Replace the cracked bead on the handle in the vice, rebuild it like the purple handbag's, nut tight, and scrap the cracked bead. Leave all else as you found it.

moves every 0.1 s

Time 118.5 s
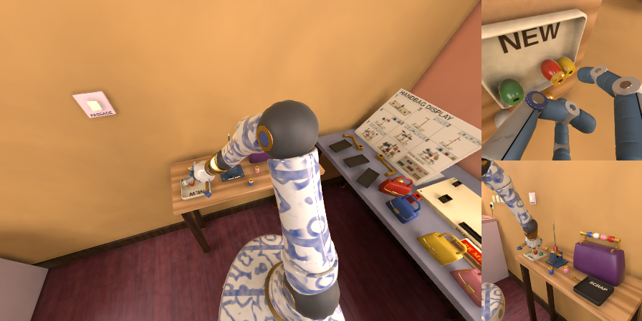C549 R449658357435574516428433519043t500528603i526515647m474515647e519547305

R516479495500503500500
R528481493500504500500
R539484492500505500500t500500501
R546488494500506500500t500500501
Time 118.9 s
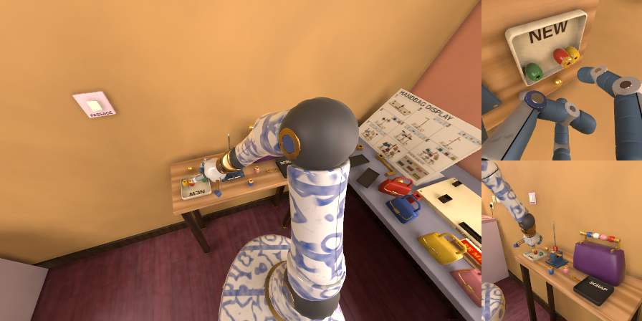C549 R463649354436574522430433524043t500528602i526515647m474515647e526540295

R547491496500505500500
R548494500500505499500
R549497505500505499500t500500499
R548500513499506500500
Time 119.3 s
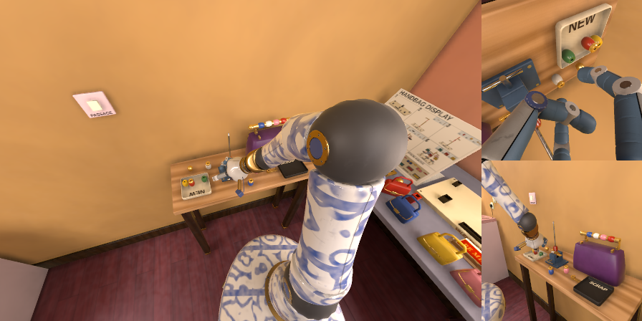C549 R485646355438574527432433529043t500528602i526515647m474515647e533536288

R544502519499506500500
R536505526500505499500t500500501
R526508529500505499500t500500501
R513508528500504500500
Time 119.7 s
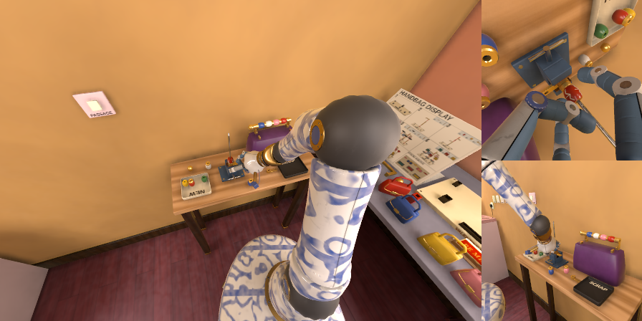C549 R498649366441574531435433535043t500528603i526515647m474515647e536538294

R502506524500503500500
R492503518t500500499
R486500512
R485499509501501500500
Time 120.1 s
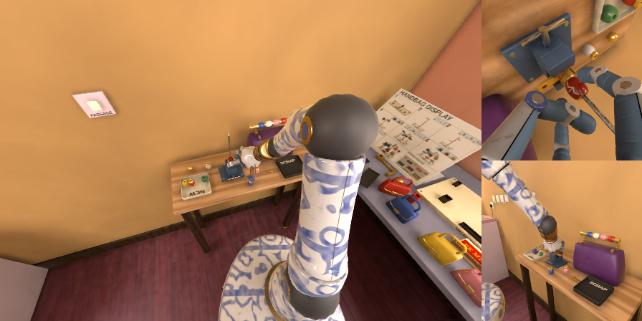C549 R495650374441574532435433536043t500528602i526515647m474515647e535541300

R487499507
R492499503t500500501
R498500501
hold
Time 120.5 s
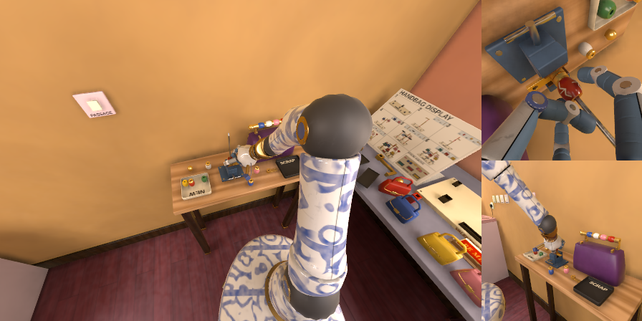C549 R492650375441574533435433536043t500528603i526515647m474515647e534542301

hold
Ri496498501m504498501
hold
hold
Ri496498501m504498501
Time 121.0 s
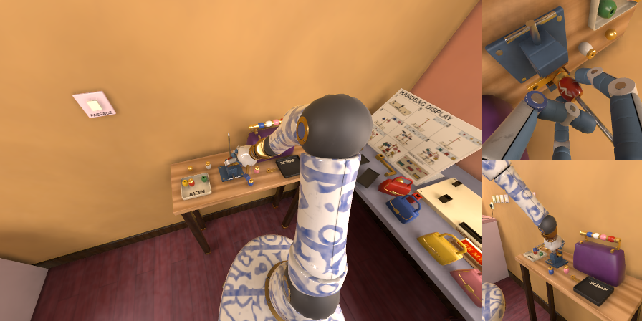C549 R492650375441574533435433536038t500528603i522513648m477513648e534542301

Ri495497500m504498500
Ri495497500m505497500
Rt500500499i494496498m506497499
Ri493496498m506497499
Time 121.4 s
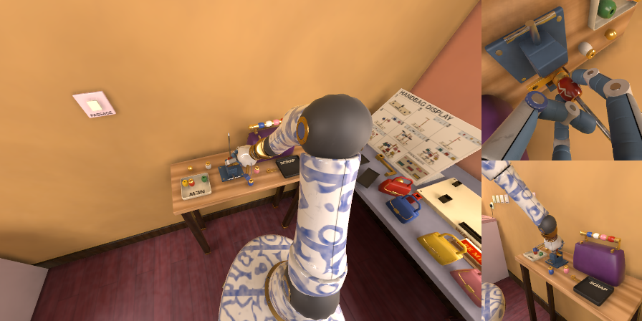C549 R492650375441574533435433536033t500528602i520511648m480511648e534542301

Rm507497498
hold
Ri494498498
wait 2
R500498500
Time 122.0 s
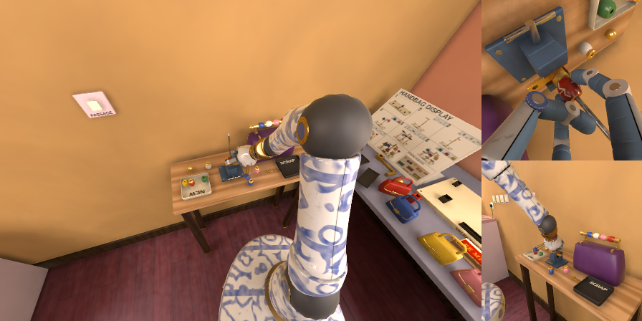C549 R492650375441574533435433536033t500528602i519510649m480511649e534542301

R499495500
R499489500
R500482500
R500478500
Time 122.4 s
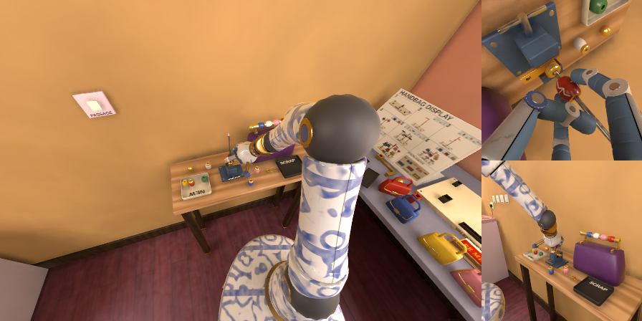C549 R492644375442574533435433536032t500528602i520510648m481510648e534540298

R500475500
R500473499
R500472499
R500472499
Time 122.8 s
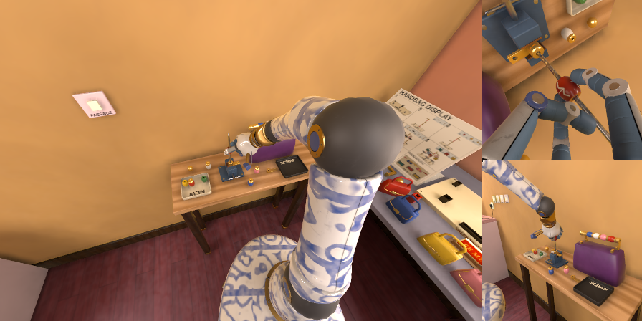C549 R492632375442574533435433536032t500528602i519510648m480510649e534537290

R500472499
R501471499
R501471499
R500472499
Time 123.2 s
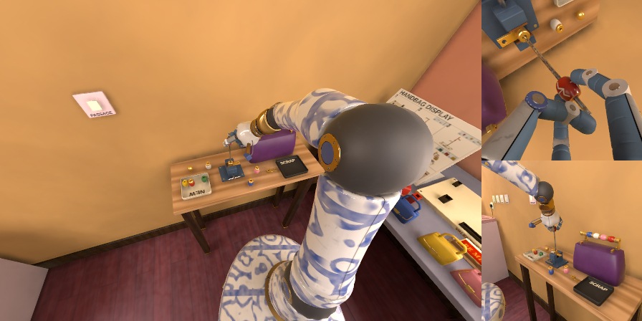C549 R492620375442574533435433536032t500528602i519510648m480510649e535535283

R500472499
R501473499
R501474499
R500476499
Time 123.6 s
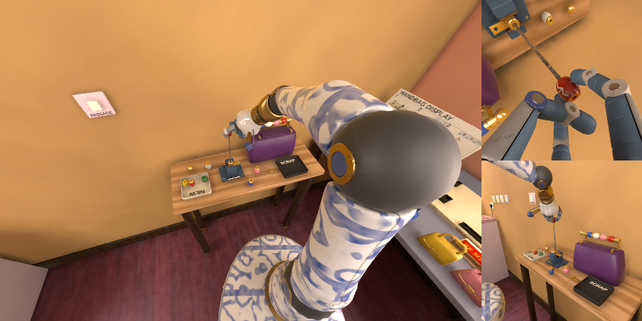C549 R492608375442574533435433536032t500528602i519509648m480510649e536534278

R502480499
R509490500
R518501502
R529512502
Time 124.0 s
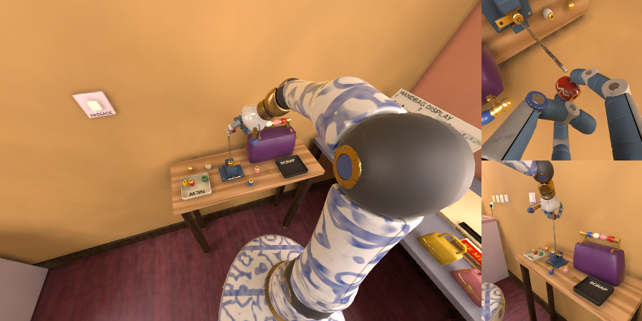C549 R497605376441574533436433536032t500528602i519509648m480510649e537533277

R538519503
R543523503
R545526504
R543528505500500499500
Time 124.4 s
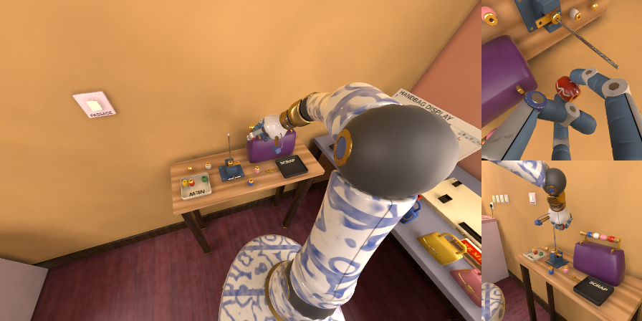C549 R516616377441574533436432536032t500528602i519509648m480510649e539534282

R542529505
R542530505
R541531506e508511529
R540533507
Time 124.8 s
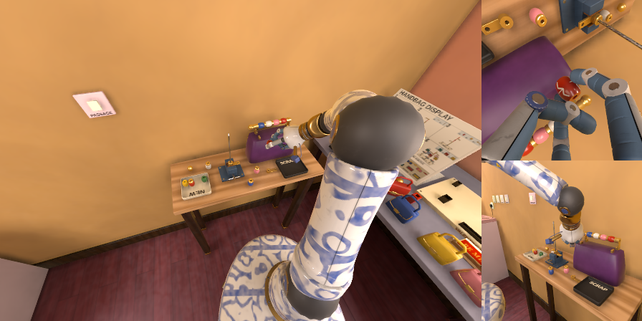C549 R535630379441574533436433536032t500528602i519509648m480510649e543539294

R537533508
R538534508
R537536508
R535537508
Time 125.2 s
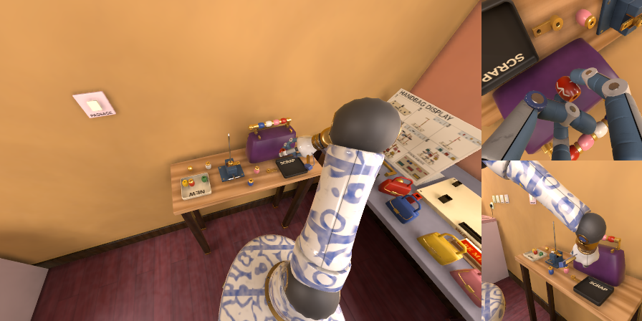C549 R551646383441574533436433536032t500528602i519509648m480510649e551547308

R534537508500500499500
R530535508
R523532507
R514526504
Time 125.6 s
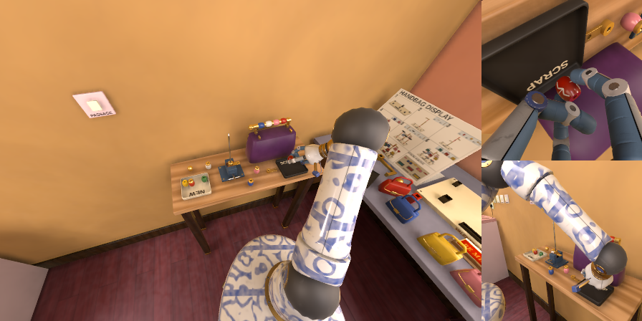C549 R563661386441574532435433536032t500528602i519509648m480510649e560558319

R505520501
R501515500
R500512500
R500507500
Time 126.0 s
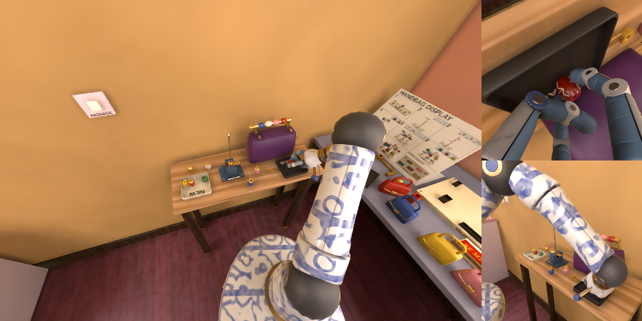C549 R563667386441574533435433536032t500528602i519509648m480510649e562562322

hold
hold
Ri504502500m495503500
Rm496502499
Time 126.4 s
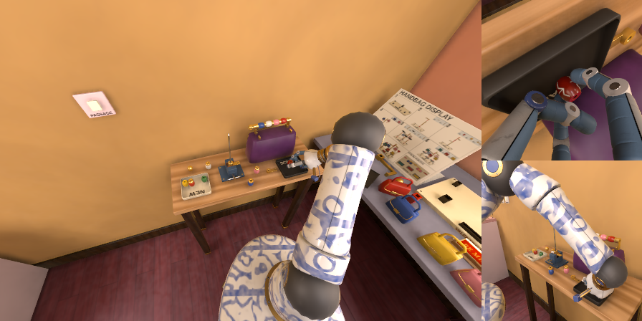C549 R563667386441574533435433536034t500528602i520510648m479511648e563563322

Ri503502499
Rt500500501i504503500m496503500
Ri503503500m497503500
Ri503503499m498503499
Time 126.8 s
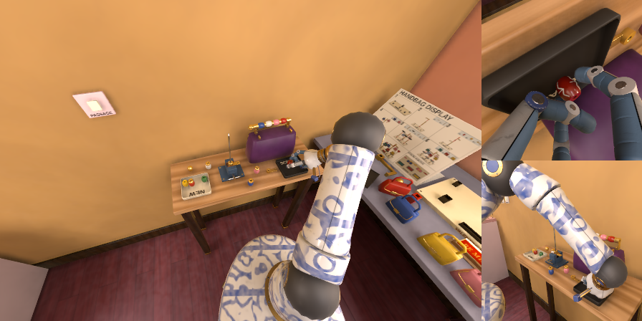C549 R563667386441574533435433536041t500528603i524513648m475514648e563563322

hold
Ri502502499
hold
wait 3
R500490500
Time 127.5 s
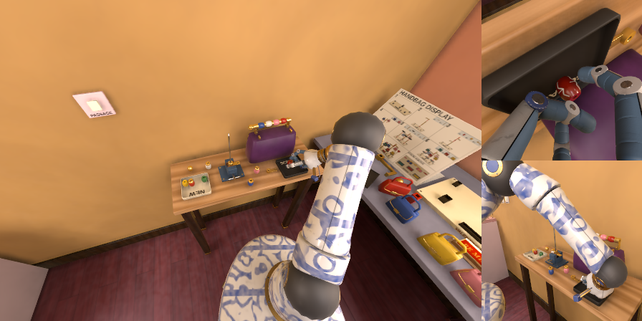C549 R563667386441574533435433536043t500528603i527515647m474515647e563563322

R499480499t500500499
R494478497e489487492
R488480496500499500500
R476483491500498500500
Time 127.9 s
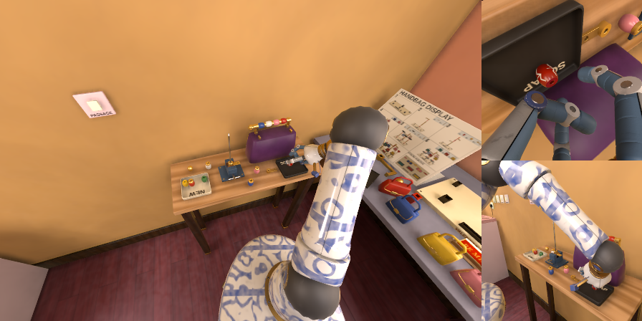C549 R560658385442574532435433536043t500528602i527515647m474515647e559557318

R465486486500497500500t500500501
R458488483500497500500
R456491482499497501500
R454492482499497501500
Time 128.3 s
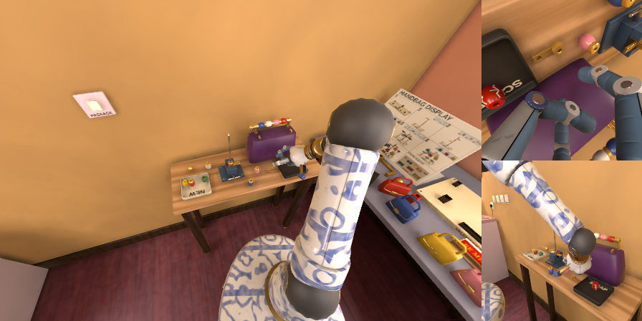C549 R541653377440574530434433533043t500528603i527515647m474515647e551548310

R453493482500497500500
R454494482500496500500
R454495482500496500500
R453496483500497500500
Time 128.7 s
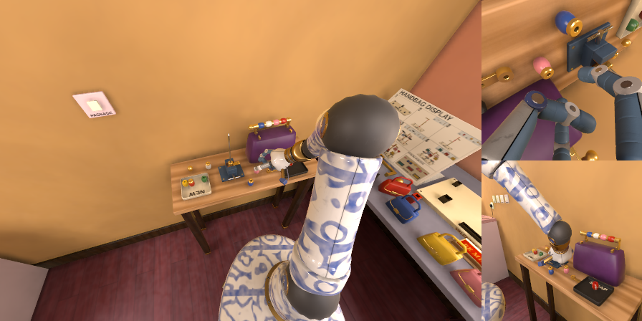C549 R523651370439574527432433530043t500528603i527515647m474515647e544542302

R453495483500497501500
R453495484499496501500
R452496485499496500500t500500499
R452497486500497500500
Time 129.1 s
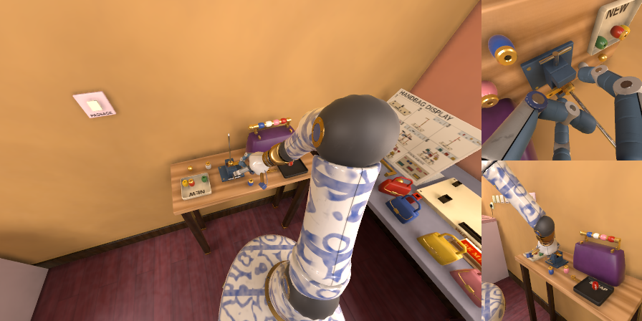C549 R499649362438575523430434526043t500528602i527515647m474515647e538539295

R452498486500497501500
R451498488500497501500
R450499490500497500500e483501497
R450500491500497500500
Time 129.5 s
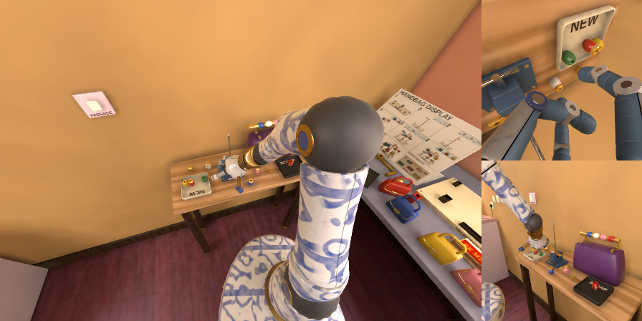C549 R480648357437575521429434524043t500528602i527515647m474515647e531538293

R451501493500497501500
R451504498500497501500
R452507501500497501500
R460511503500497500500
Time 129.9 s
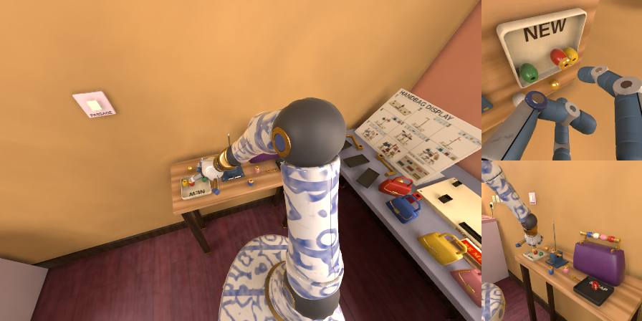C549 R456651355436575517428433520043t500528602i527515647m474515647e524541297

R471514504500498500500
R485516504
R495515502501499501500
R499508501
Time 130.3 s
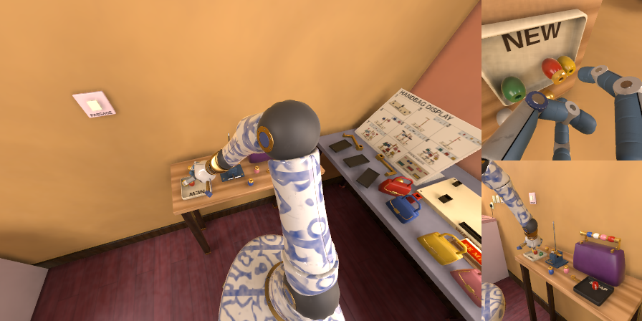C549 R450657357435574516428433518043t500528602i527515647m474515647e519546304

hold
R501500500
hold
R500501500
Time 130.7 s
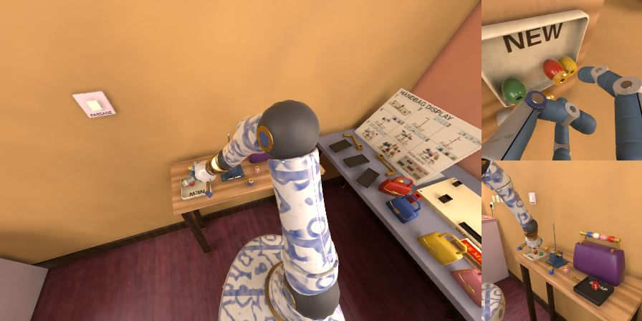C549 R450658357435574517428433518043t500528602i527515647m474515647e519546305

R500507500
R501513501
R501517501
R500517500500501500500
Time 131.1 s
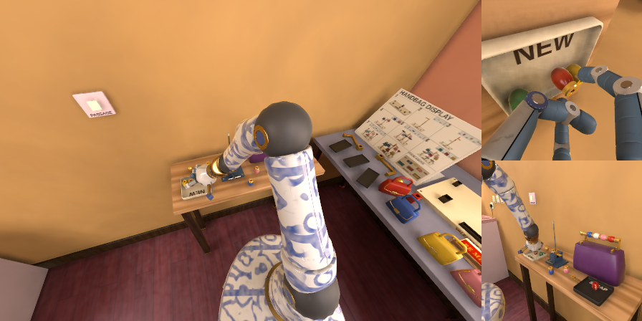C549 R450664357435574517428433518043t500528602i527515647m474515647e518549309

R500514500
R500511500
R500506500
hold
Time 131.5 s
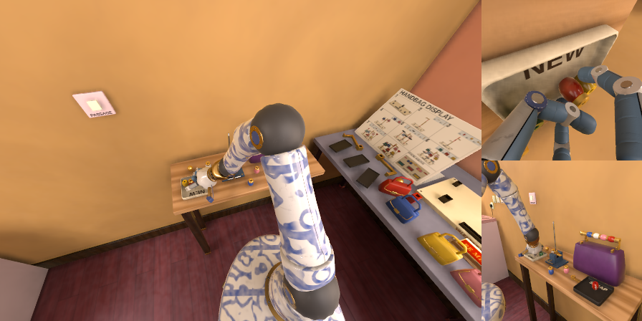C549 R450668357435574517428433519043t500528602i527515647m474515647e517552311

hold
hold
Ri496498501m504498501
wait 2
Ri496498501m504498501
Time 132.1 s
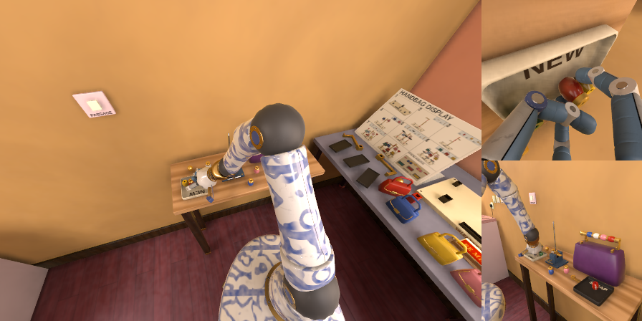C549 R450668357435574517428433519039t500528602i523513648m477513648e517552311

Ri496498500m505497500
Ri495497500m505497500
Ri494497499m506496499
Ri494497499m507496498
Ri493497498
